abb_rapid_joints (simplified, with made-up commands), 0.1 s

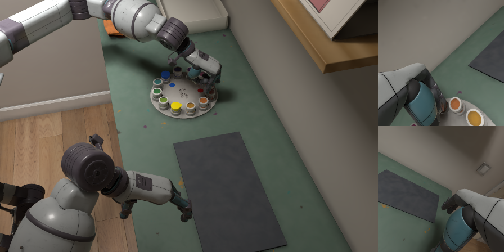R joints 99 60 -34 123 -115 101 -135, 680 -307 227, 0 0 -100, 100 0 0, 119, tips 21 -14 152, 30 130 154, 6 130 155. L joints 122 55 -83 99 63 -65 43, 861 278 80, 1 0 -100, -100 9 -1, 0, tips 30 -54 100, 26 -60 154, 8 -54 93. Torso joints 281. Base. Camera 732 -805 1088, 4 67 -74, 100 -6 0
T_ROB_R: MoveAbsJ [99.1,60.0,-33.8,122.5,-115.1,100.6,-134.6], v10, fine, tool0;
T_ROB_R: g_MoveTo 119.0;
T_ROB_R: Set_thumb [21.4,-13.7,151.9];
T_ROB_R: Set_index [30.1,129.6,153.6];
T_ROB_R: Set_middle [5.7,130.3,154.5];
T_ROB_L: MoveAbsJ [121.9,55.2,-82.8,98.7,63.4,-65.3,42.9], v10, fine, tool0;
T_ROB_L: g_MoveTo 0.0;
T_ROB_L: Set_thumb [29.6,-54.4,99.8];
T_ROB_L: Set_index [25.7,-60.0,153.8];
T_ROB_L: Set_middle [8.3,-54.1,93.0];
Set_torso [280.8];
Set_base [0.0,0.0,0.0];

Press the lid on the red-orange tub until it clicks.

T_ROB_R: MoveAbsJ [99.0,60.0,-33.8,122.5,-115.1,100.5,-134.6], v20, fine, tool0;
T_ROB_R: Set_thumb [21.2,-13.5,151.9];
T_ROB_R: Set_index [30.2,129.6,153.9];
T_ROB_L: MoveAbsJ [121.2,55.4,-82.2,95.1,64.7,-63.7,39.1], v200, fine, tool0;
T_ROB_L: Set_thumb [29.6,-55.1,99.6];
T_ROB_L: Set_index [25.7,-59.1,153.7];
T_ROB_L: Set_middle [8.3,-54.1,92.9];
Set_base [0.0,-0.1,0.0];
